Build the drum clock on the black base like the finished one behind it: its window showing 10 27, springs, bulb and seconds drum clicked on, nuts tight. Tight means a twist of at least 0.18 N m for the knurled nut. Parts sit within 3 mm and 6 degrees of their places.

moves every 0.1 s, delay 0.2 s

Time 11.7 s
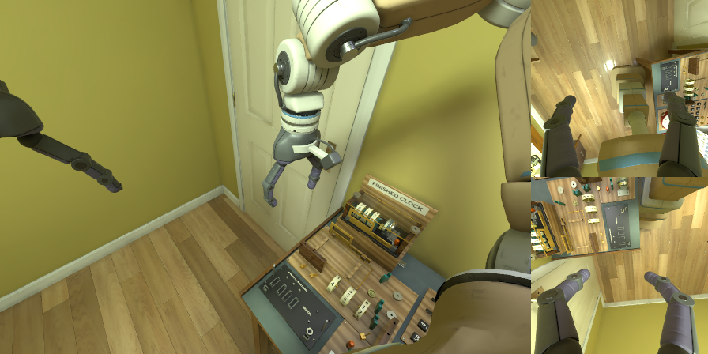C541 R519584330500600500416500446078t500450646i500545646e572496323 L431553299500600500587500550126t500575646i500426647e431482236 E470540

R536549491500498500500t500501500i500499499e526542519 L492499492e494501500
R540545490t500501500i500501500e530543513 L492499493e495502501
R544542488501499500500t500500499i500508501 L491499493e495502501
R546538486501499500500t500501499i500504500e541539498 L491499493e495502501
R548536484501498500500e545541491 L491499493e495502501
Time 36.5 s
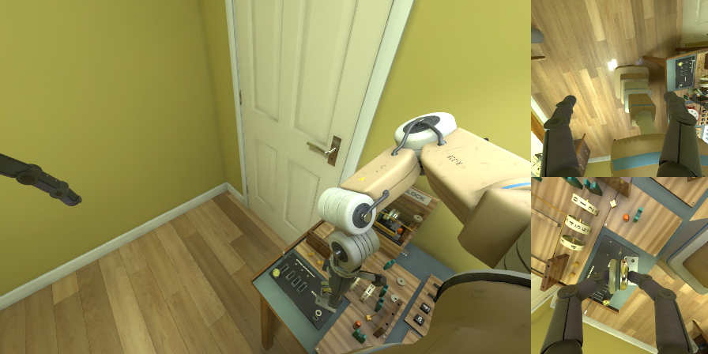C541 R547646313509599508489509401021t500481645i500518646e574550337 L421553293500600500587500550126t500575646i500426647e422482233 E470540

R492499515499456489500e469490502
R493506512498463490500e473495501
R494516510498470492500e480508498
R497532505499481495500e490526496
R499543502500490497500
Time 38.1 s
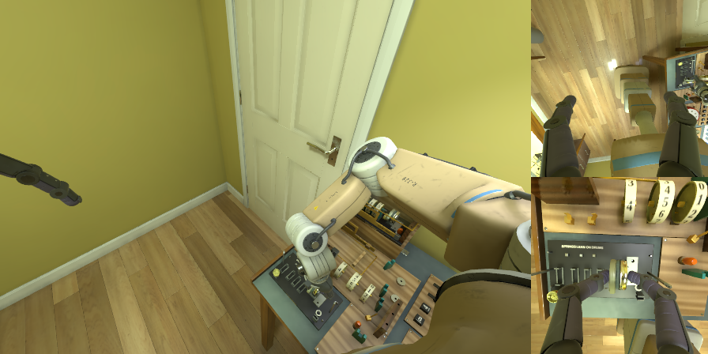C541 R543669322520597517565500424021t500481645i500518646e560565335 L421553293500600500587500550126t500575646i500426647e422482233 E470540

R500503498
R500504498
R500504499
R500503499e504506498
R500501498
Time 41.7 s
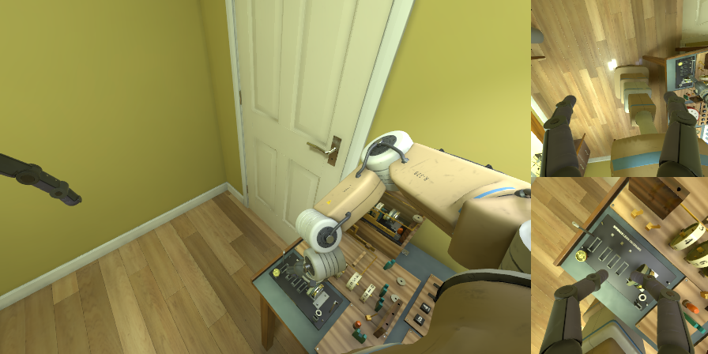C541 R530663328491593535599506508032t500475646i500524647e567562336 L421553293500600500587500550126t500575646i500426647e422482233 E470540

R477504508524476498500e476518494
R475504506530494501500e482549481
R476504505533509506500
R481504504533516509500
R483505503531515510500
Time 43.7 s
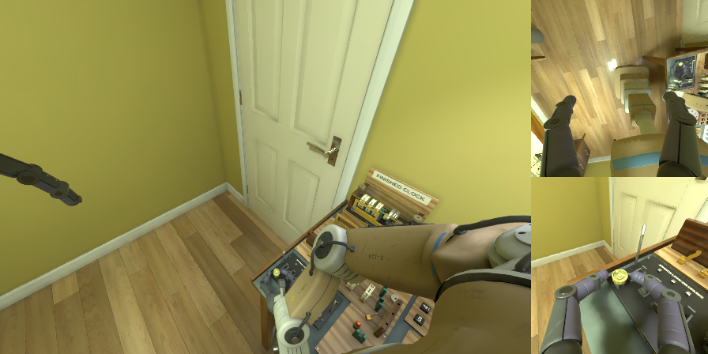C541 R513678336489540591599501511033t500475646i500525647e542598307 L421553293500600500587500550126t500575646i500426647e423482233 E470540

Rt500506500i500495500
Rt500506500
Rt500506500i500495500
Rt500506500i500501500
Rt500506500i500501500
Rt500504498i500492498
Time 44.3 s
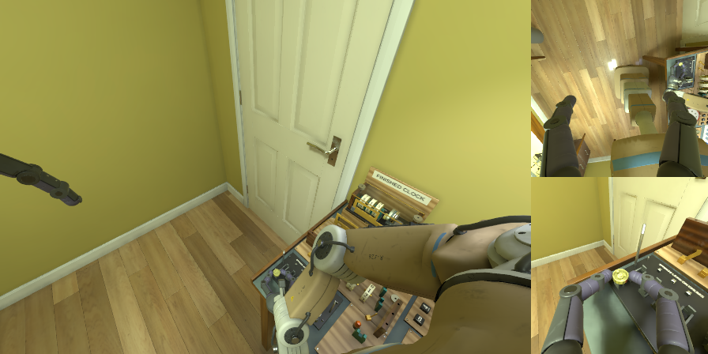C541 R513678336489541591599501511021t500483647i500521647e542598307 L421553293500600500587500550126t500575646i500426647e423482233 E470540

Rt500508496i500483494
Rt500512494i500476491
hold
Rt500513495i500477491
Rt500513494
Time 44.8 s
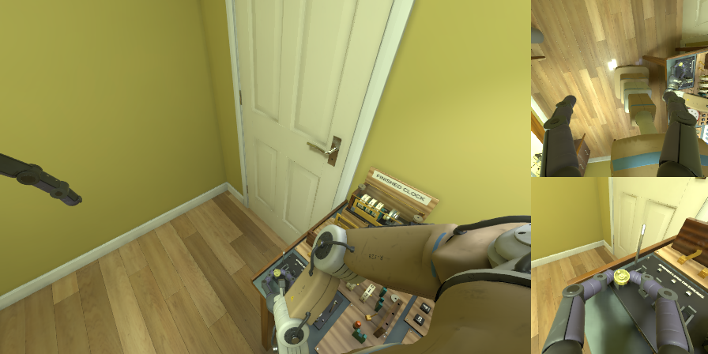C541 R513678336489540591599501511017t500486646i500519647e542598307 L421553293500600500587500550126t500575646i500426647e423482233 E470540

Rt500512495i500481493
Rt500507497i500488496
Rt500506498i500490497
R501499499
hold
hold
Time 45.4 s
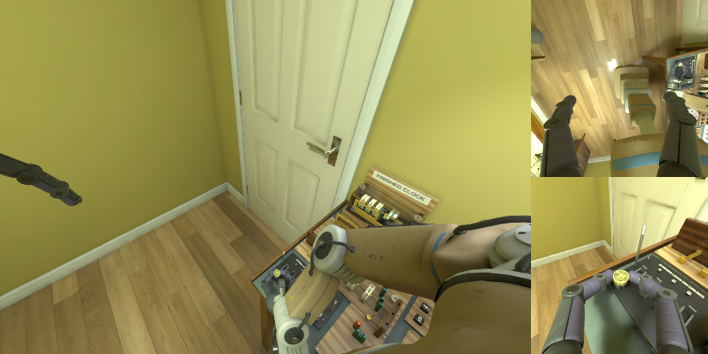C541 R513678336489540591599501511017t500485646i500519646e542598307 L421553293500600500587500550126t500575646i500426647e423482233 E470540

R502489499498499499500
R504479499495498498500
R507481498489495495500t500509497i500488496
R510488496481491493500t500510496i500486495
R513494494473485491500t500512495i500483494
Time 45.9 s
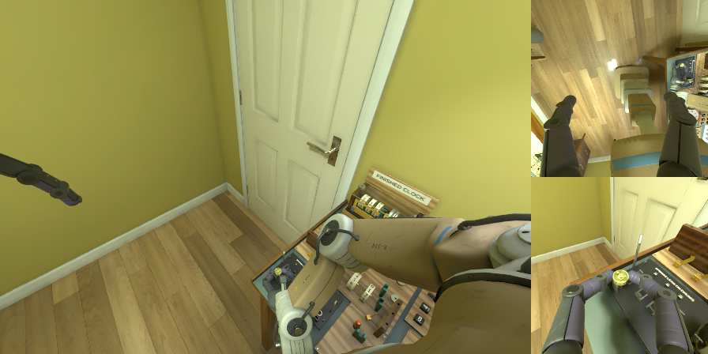C541 R515672335488549586599498516017t500485646i500519646e548593315 L421553293500600500587500550126t500575646i500426647e423482234 E470540

R518497493466481489500t500513494i500481492e496430546
R524499493462482485500t500514494i500479492e509425541
R523499493461482482500t500515494i500478491e534443528
R518499491461484480500t500514494e536468515
R518500492461486477500e518491504
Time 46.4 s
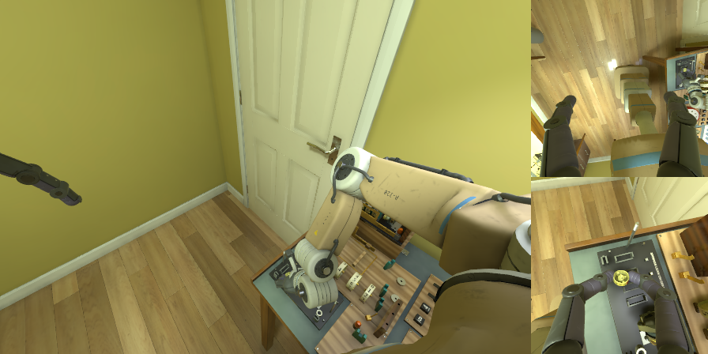C541 R525673330487594531586495550016t500486646i500519646e556563335 L421553293500600500587500550126t500575646i500426647e423482233 E470540

R518500494463489476500e496506498
R515500493467492479500e477515494
R509505493477495486500e473518491
R504508495487497493500
R502506497494499497500t500509496i500484494
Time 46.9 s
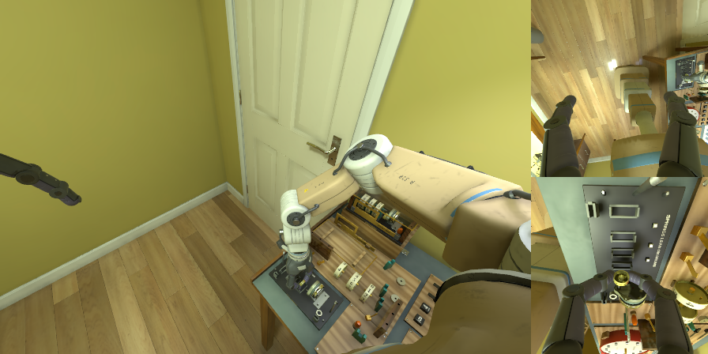C541 R533675326518596480576499565016t500486646i500519646e555565334 L421553293500600500587500550126t500575646i500426647e423482233 E470540

Rt500505498i500490497
hold
R500499499
R500499499500500499500t500507498
R500497498498499497500
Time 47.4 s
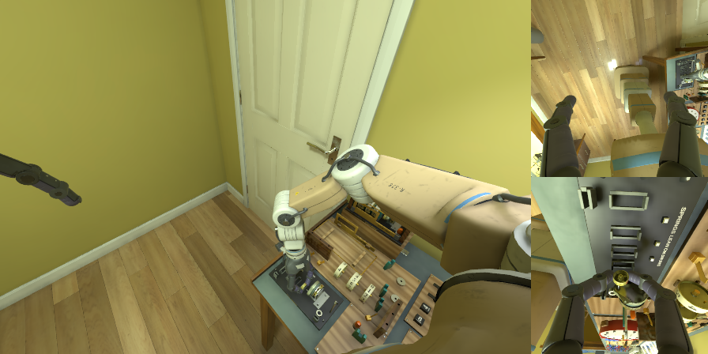C541 R534677325521595475575501566017t500485646i500519646e552568333 L421553293500600500587500550126t500575646i500426647e422482233 E470540

R500495497496500495500
R499495496497500496500
R500497496
R502498496
R503498496
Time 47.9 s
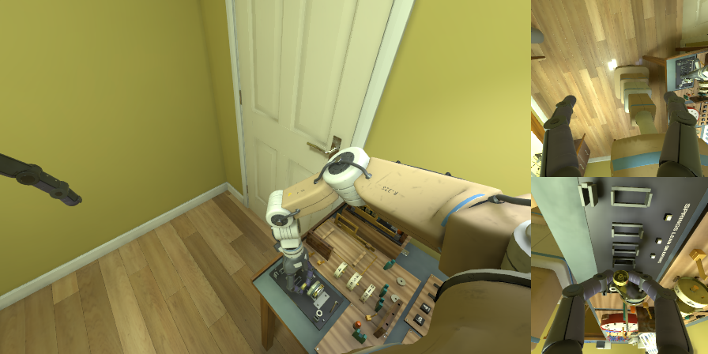C541 R534676324526592472575499567017t500485646i500519646e548569331 L421553293500600500587500550126t500575646i500426647e423482233 E470540

R502498497
R502498497
R502499497
R502499497
R502498496
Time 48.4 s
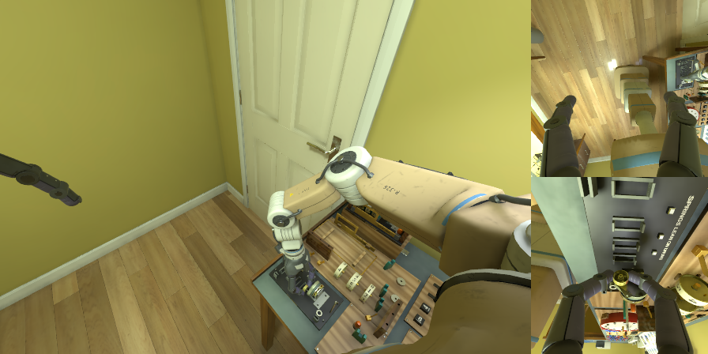C541 R535675323526592472575499567017t500485646i500519646e549568332 L421553293500600500587500550126t500575646i500426647e423482233 E470540

R502498496
hold
hold
R501499498t500505498i500493498
Rt500501499i500498499
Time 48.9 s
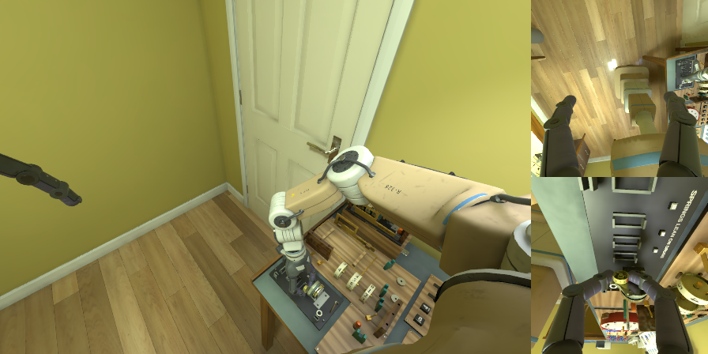C541 R535675322526592472575499567017t500485646i500519646e550568332 L421553293500600500587500550126t500575646i500426647e423482233 E470540

Rt500499500i500501500
Rt500497500i500504500
Rt500494500i500506500
Rt500492500i500507501
Rt500495500i500507501
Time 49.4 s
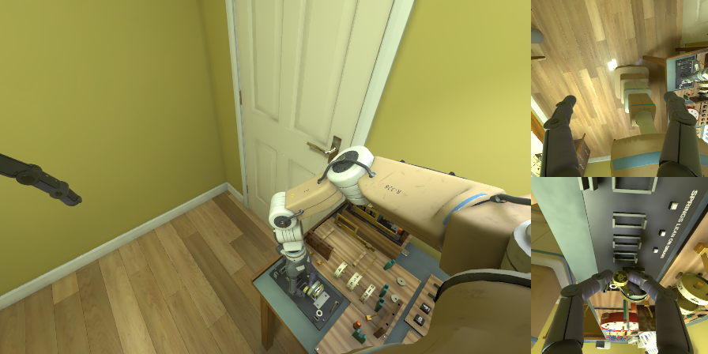C541 R535676322526592472575499567025t500480646i500521646e550568332 L421553293500600500587500550126t500575646i500426647e423482233 E470540

Ri500506501
Ri500506501
hold
hold
R502488499
R502476498500501500500
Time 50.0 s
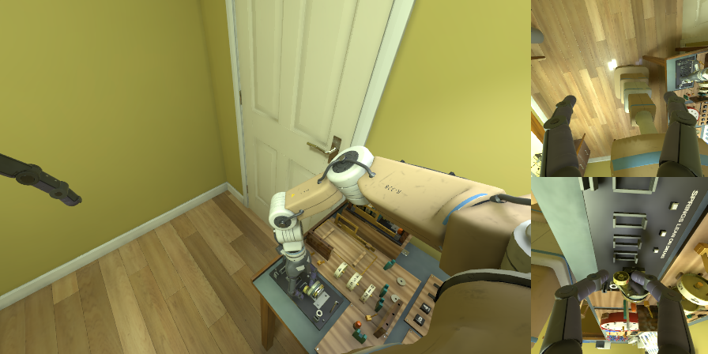C541 R535675322526592472574499567033t500476646i500526647e550568332 L421553293500600500587500550126t500575646i500426647e423482233 E470540

R501467498501504500500
R501465498504509499500t500492500i500509500
R501473498508517498500t500490500i500512499
R502485497511525498500i500505500
R503494496513533498500i500499500
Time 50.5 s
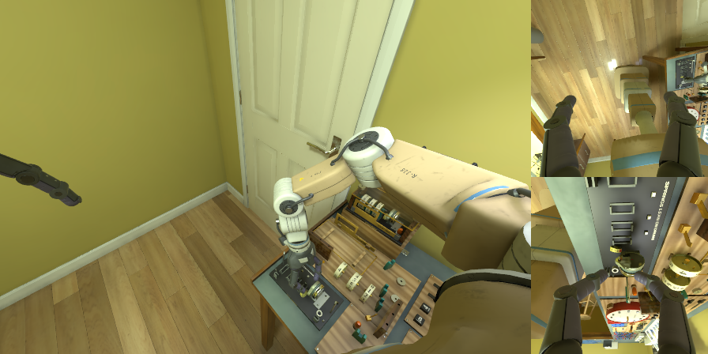C541 R536661322522594476586493551051t500468646i500536647e558559336 L421553293500600500587500550126t500575646i500426647e422482233 E470540

R504500496514537499500
R504503496514539500500
R504503496514541501500
R503503496513540502500
R504503495511540503500
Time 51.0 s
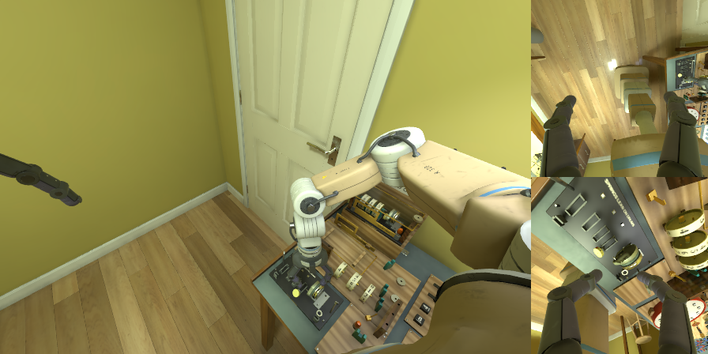C541 R538662321509599489597489480051t500466646i500534647e572561336 L421553293500600500587500550126t500575646i500426647e422482233 E470540

R503503496509535504500
R502504497507528504500
R501510497504519503500
R501514498502510502500
R500509499501504501500
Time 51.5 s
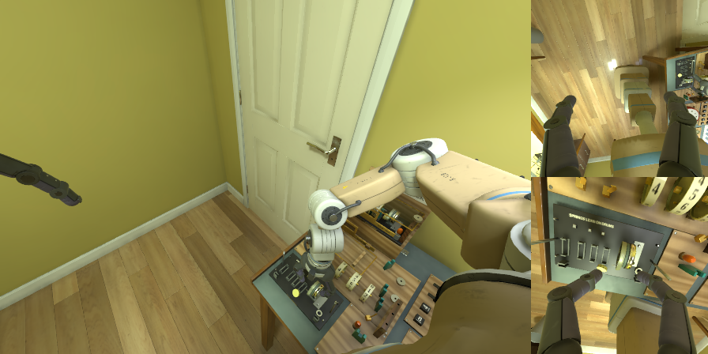C541 R539666320501600499575499434051t500466646i500534647e581565333 L421553293500600500587500550126t500575646i500426647e422482233 E470540

R500502499501501500500
hold
hold
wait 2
R499498498
hold
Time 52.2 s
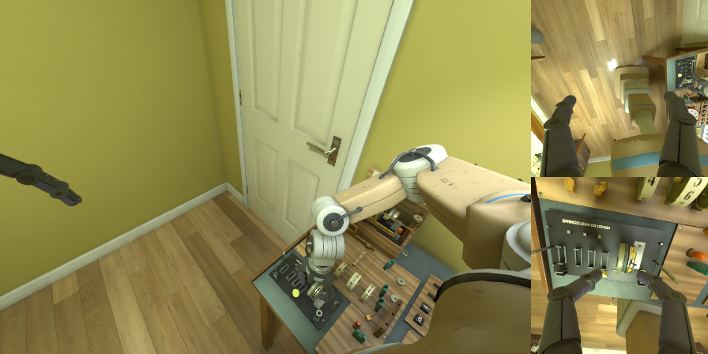C541 R539668320500600500574500432051t500466646i500534647e581567332 L421553293500600500587500550126t500575646i500426647e422482233 E470540

hold
hold
R498493499
R496489499499501500500t500506500i500494500
R490494501497503500500t500504499i500495499
R484503502496505500500t500514496i500479494e482500504
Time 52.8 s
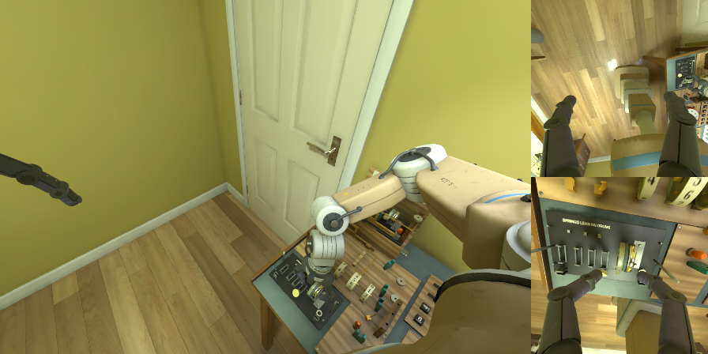C541 R538666320500600500573500432049t500467646i500533647e581566332 L421553293500600500587500550126t500575646i500426647e422482233 E470540

R480512503495507499500t500505500i500495500e476506503
R478517504495507499500t500503501i500497501
R485518502497505500500t500501501i500498501
R493515500499503500500t500515495i500477492
R498509499t500506499i500491498
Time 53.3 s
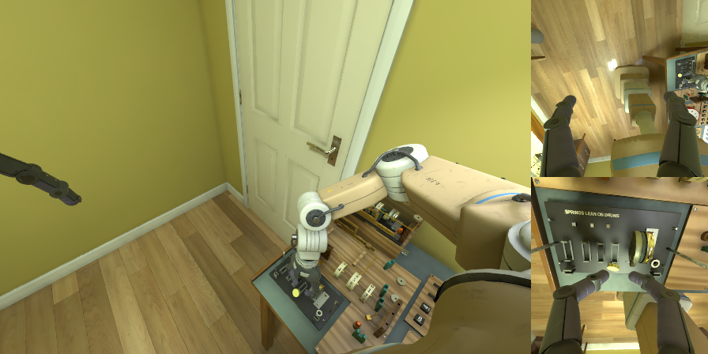C541 R529671322501600492566493426030t500476646i500523646e571569333 L421553293500600500587500550126t500575646i500426647e423482233 E470540

Rt500497501i500506502
Rt500491503
hold
Rt500497501i500505501
hold
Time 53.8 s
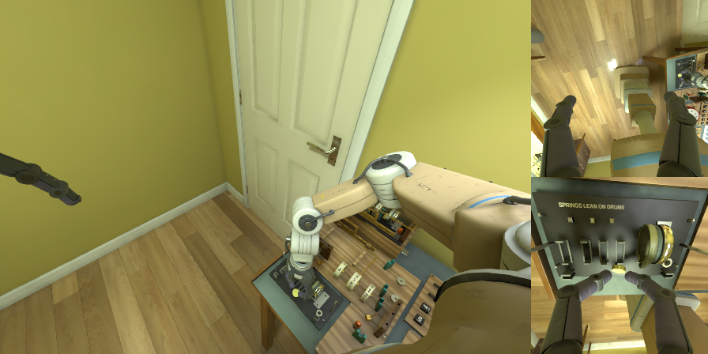C541 R528675322501600491565493424025t500478645i500520646e570571332 L421552293500600500587500550126t500575646i500426647e423482233 E470540

Ri500502500
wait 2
R500503499
R500508499
R500510498
R500509498
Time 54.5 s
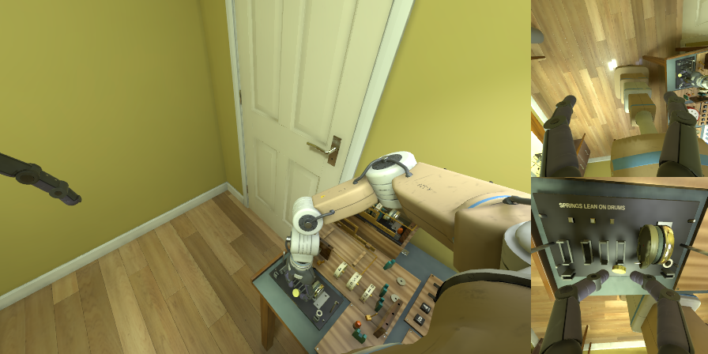C541 R528676322501600491565493424031t500476646i500523646e569572332 L421552293500600500587500550126t500575646i500426647e423482233 E470540

R500505499
hold
hold
Rt500504500i500495500
hold
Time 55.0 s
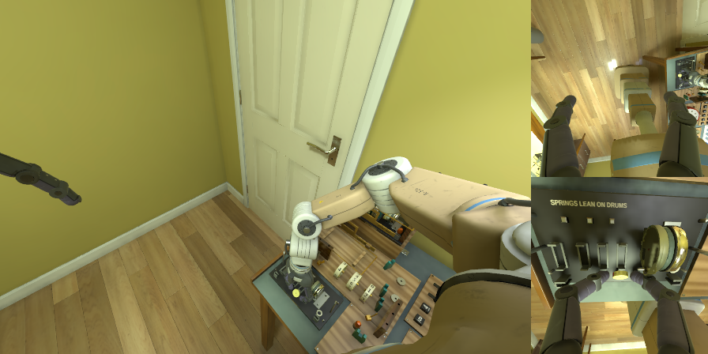C541 R528680322501600492565493424030t500477646i500523646e568574331 L421552293500600500587500550126t500575646i500426647e423482233 E470540

Rt500505500
Rt500504500i500495500
Rt500504500i500495500
Rt500501499i500497499
Rt500505498i500491497
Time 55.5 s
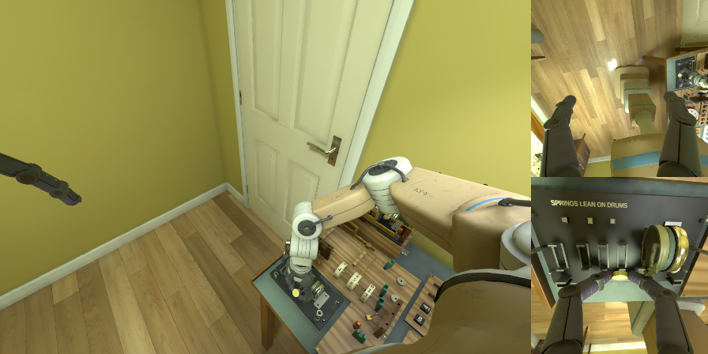C541 R528680322501600492565493424021t500481646i500519647e569574331 L421553293500600500587500550126t500575646i500426647e423482233 E470540

Rt500509496i500486494
Rt500511496i500485494
Rt500509497i500487495
Rt500506499i500493498
Rt500504499i500494498
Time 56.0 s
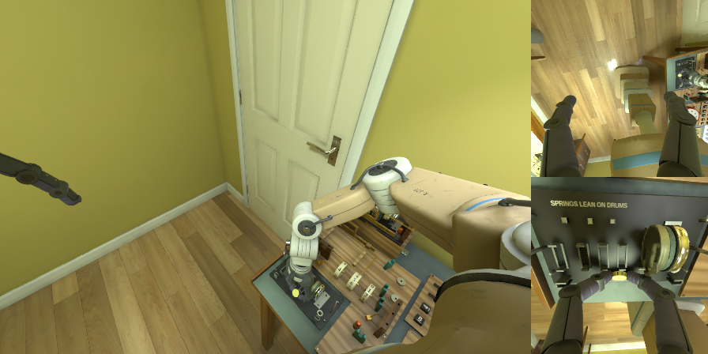C541 R528680322501600491565493424018t500482645i500517646e569574331 L421552293500600500587500550126t500575646i500426647e423482233 E470540

hold
R500498499
R499494498
R499488498
R499486498
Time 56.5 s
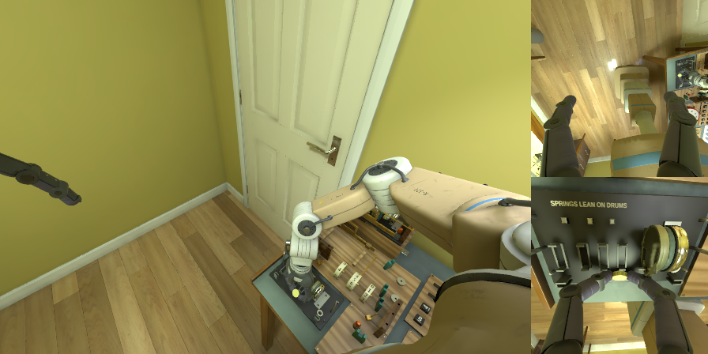C541 R528679322501600491565493424019t500482646i500518646e569573331 L421552293500600500587500550126t500575646i500426647e423482233 E470540

R499486498
R499491498
hold
hold
R499492500501498501500
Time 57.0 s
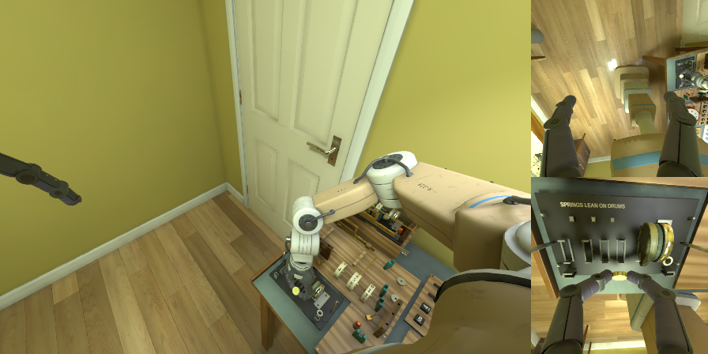C541 R528674322501600492565493424019t500482646i500518646e570571332 L421552293500600500587500550126t500575646i500426647e423482233 E470540

R498486501502494502500
R495489503506485505500
R492495506510477508500
R489498509514469509500t500505498
R486499511518463509500t500506498i500491497
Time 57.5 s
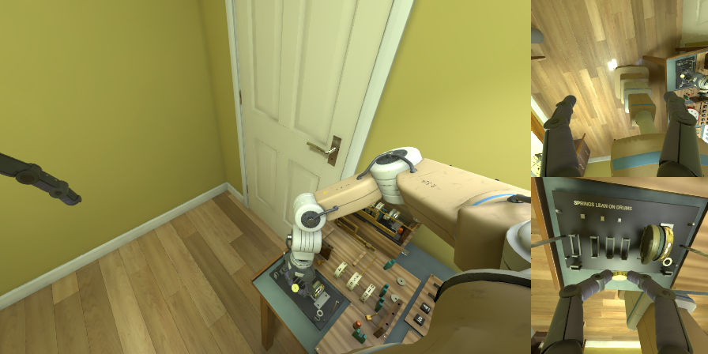C541 R526671324494600499579504439019t500482646i500517646e573568333 L421552293500600500587500550126t500575646i500426647e423482233 E470540

R486499512521461507500t500508497i500489496e506499499
R486498512523461506500t500509497i500488496e506499499
R485498512525462504500i500486495
R486499512527463502500t500510496i500484494e507509495
R486499511528465499500e503511495
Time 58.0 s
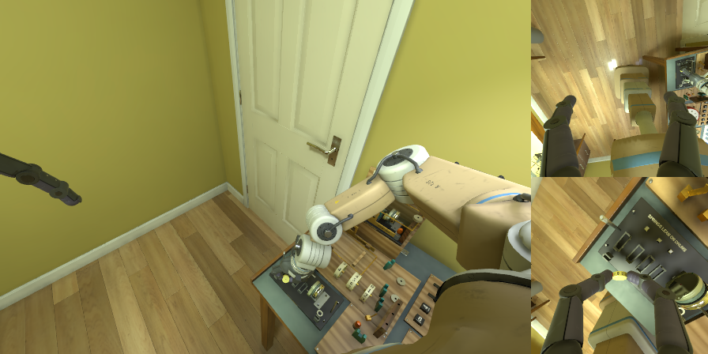C541 R518671332474593526597524511018t500483646i500517646e576568332 L421553293500600500587500550126t500575646i500426647e422482233 E470540

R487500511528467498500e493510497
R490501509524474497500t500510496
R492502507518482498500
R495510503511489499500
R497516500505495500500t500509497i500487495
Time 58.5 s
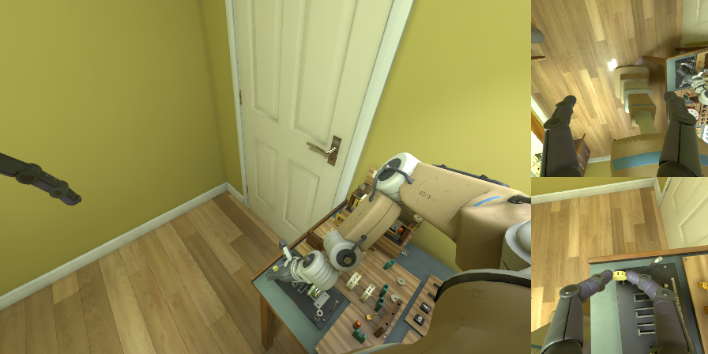C541 R512671338460580545578505562017t500483645i500517646e572573331 L421552293500600500587500550126t500575646i500426647e422482233 E470540

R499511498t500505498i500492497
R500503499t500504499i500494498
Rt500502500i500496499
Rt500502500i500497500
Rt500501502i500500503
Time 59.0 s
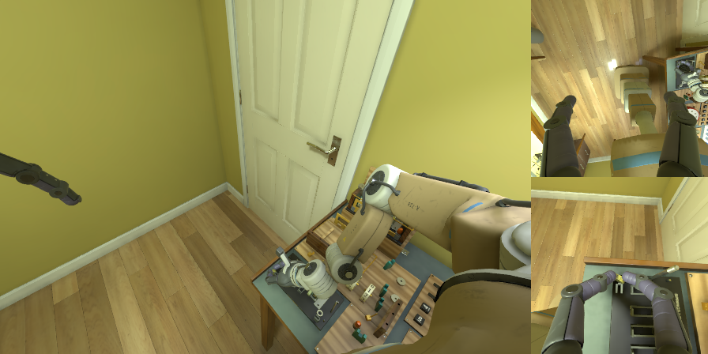C541 R511676338457577547574500567007t500487644i500511644e570577329 L421552293500600500587500550126t500575646i500426647e423482233 E470540

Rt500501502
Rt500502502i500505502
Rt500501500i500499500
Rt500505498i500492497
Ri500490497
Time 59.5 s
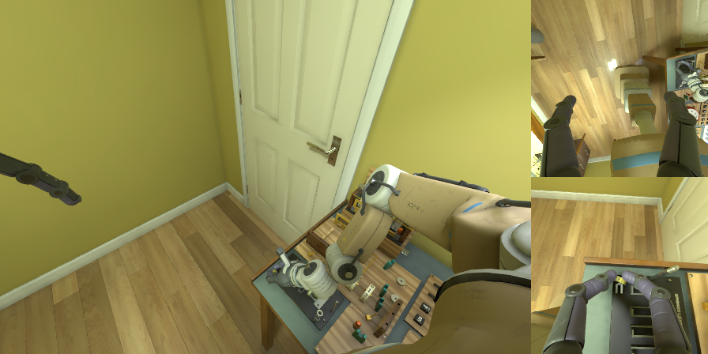C541 R511676338457577547574500567007t500489646i500513647e570577329 L421553293500600500587500550126t500575646i500426647e423482233 E470540

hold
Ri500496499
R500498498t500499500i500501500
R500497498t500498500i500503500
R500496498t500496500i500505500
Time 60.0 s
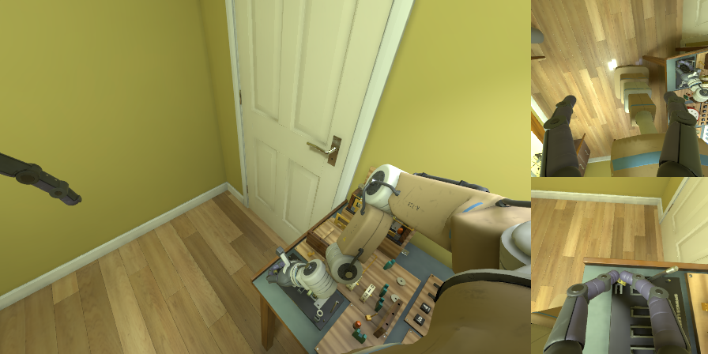C541 R511676338457577547574500567000t500492645i500508646e570577329 L421553293500600500587500550126t500575646i500426647e423482233 E470540

R500495498t500493500i500506500
R500493499t500487501i500513501
R500491499
R500490499
R500491499t500497500
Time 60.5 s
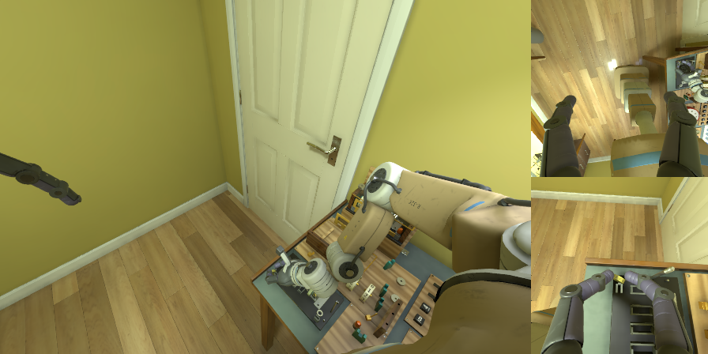C541 R511673338457577547574500567027t500478646i500521647e571575330 L421552293500600500587500550126t500575646i500426647e423482233 E470540

R499492499
R499494499
hold
R500498499
R500498499
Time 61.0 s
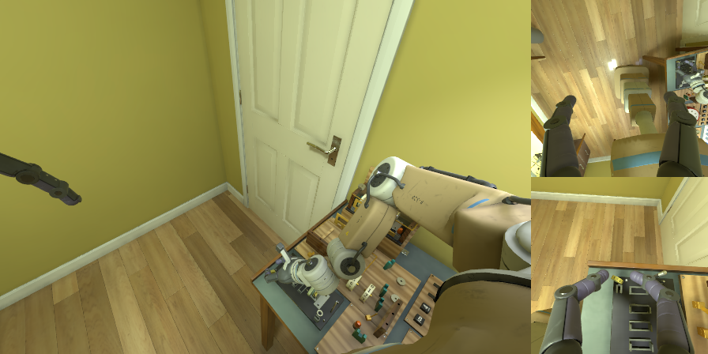C541 R511671338457577547574500567030t500476646i500523647e572573331 L421552293500600500587500550126t500575646i500426647e423482233 E470540

hold
R500498498
R502498496 B502501500
R505499494 B506502500
R506499492 B509502500
R506499492 B511502499
R507499492 B511503499
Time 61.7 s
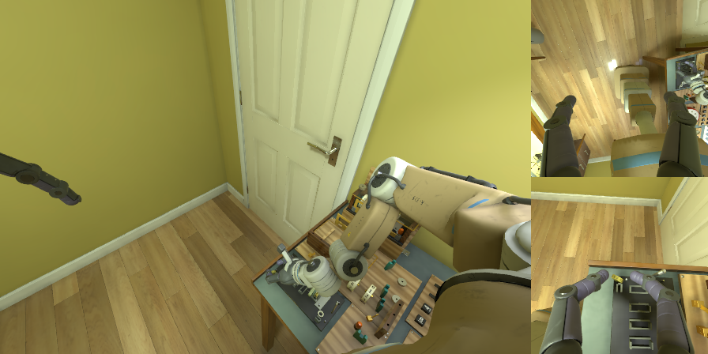C541 R512671337457577547574500567030t500476646i500523647e572574331 L421552293500600500587500550126t500575646i500426647e422482234 E470540

R506499493e497500500 B508503500
B505501500
R501498496
hold
hold
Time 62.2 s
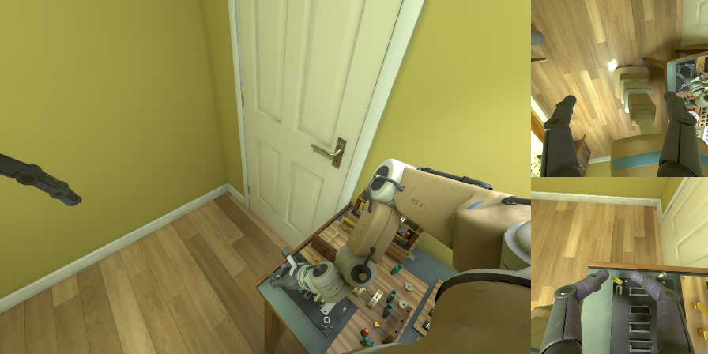C541 R515671334457577547574500567030t500476646i500523647e573574330 L421553292500600500587500550126t500575646i500426647e423482233 E470540

hold
R499498499
hold
hold
hold
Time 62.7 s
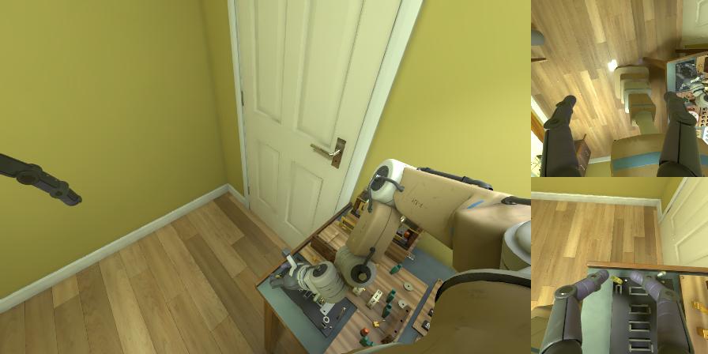C541 R515671334457577547574500567030t500476646i500523647e572574331 L421553293500600500587500550126t500575646i500426647e422482233 E470540

R499496498497502497500
R498494498493504494500
R497495499490505491500
R498497500487507488500
R498498501487508486500e479493505
R498499501486509485500
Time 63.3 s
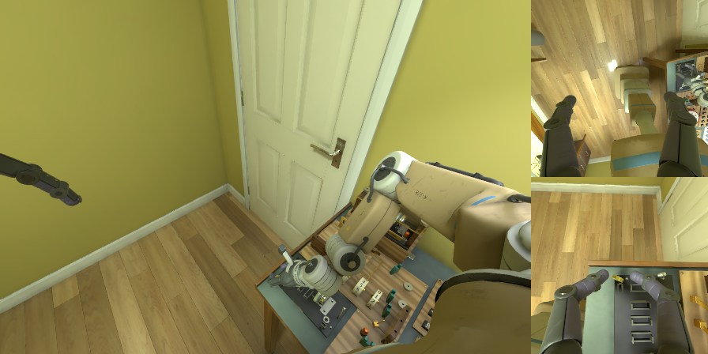C541 R514670334467585541578501563030t500476646i500523647e572569333 L421553293500600500587500550126t500575646i500426647e422482233 E470540

R497501501482513478500
R497502502479517472500
R496500500481517473500e428499487
R496499497486513478500e435498482
R498499498490510481500e439501475
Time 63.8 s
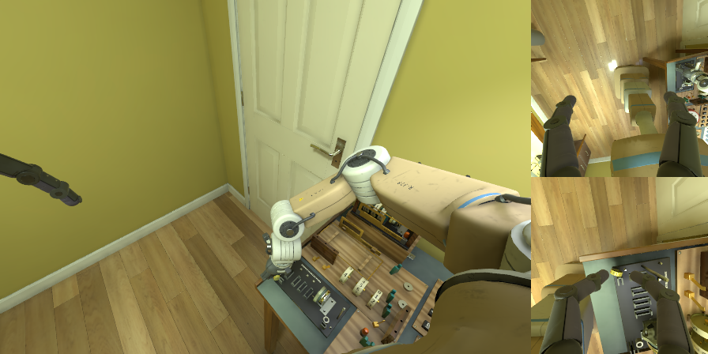C541 R514672335508599514588487545031t500476646i500523647e546568331 L421553293500600500587500550126t500575646i500426647e422482233 E470540

R500501498491509483500
R500503498493508487500e445520453
R500504497495506490500e454524447
R496499500e473516462
Re491507485
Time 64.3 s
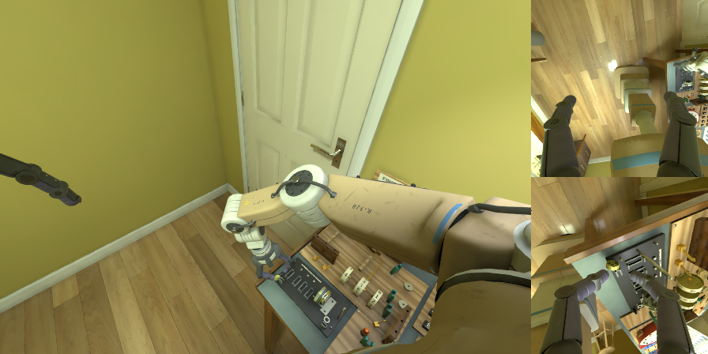C541 R514674333540591492588465533031t500476646i500523647e518575312 L421553293500600500587500550126t500575646i500426647e423482233 E470540

R502497499
hold
hold
hold
hold
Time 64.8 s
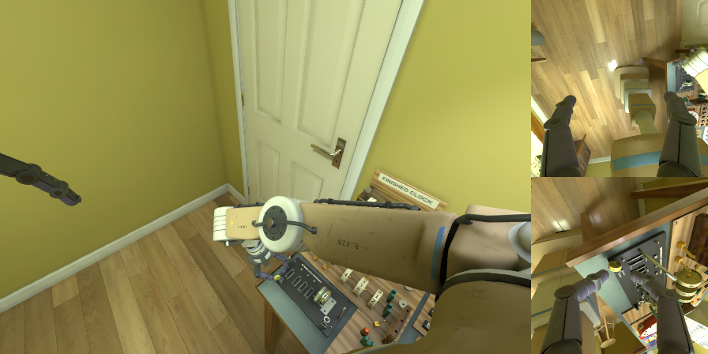C541 R513673334540591492587464533031t500476646i500523647e516576308 L421553293500600500587500550126t500575646i500426647e423482233 E470540

hold
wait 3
B502501502
B509503506
B518505512
B523506516
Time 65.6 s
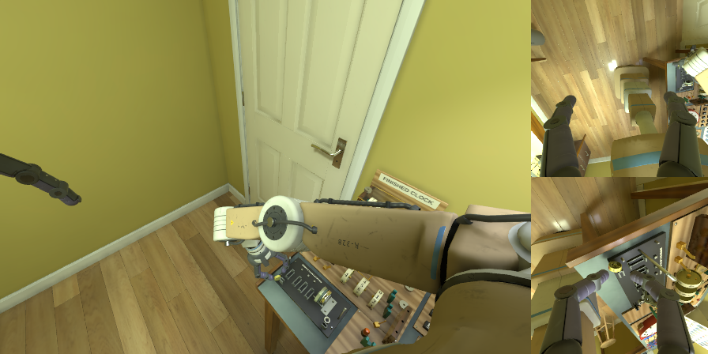C541 R513673335540591492587464533031t500476646i500523647e516576308 L421552293500600500587500550126t500575646i500426647e423482234 E470540

B522506515
B516504510
hold
hold
hold
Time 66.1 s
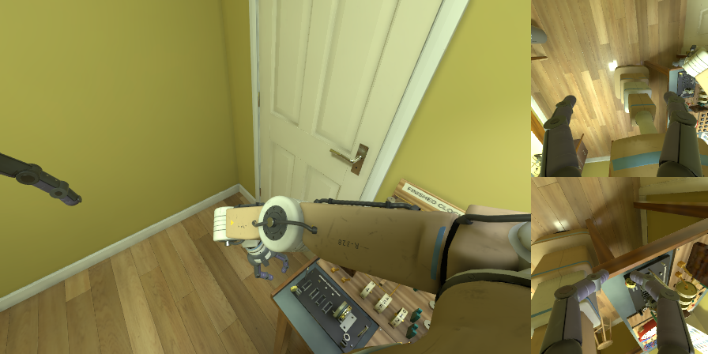C541 R514673333541591491587464533031t500476646i500523647e518576307 L422553292501600500586500550126t500575646i500426647e424482231 E470540

hold
hold
hold
hold
hold
